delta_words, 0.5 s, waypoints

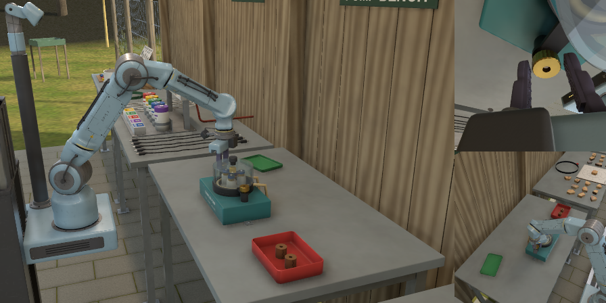R -16 559 1536, 0 100 0, -46 0 -89, 35. Base. Camera 671, 0 32 95, 100 1 0

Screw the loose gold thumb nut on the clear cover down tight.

R left 19 down 1 near 1 ccw 63 B500500500
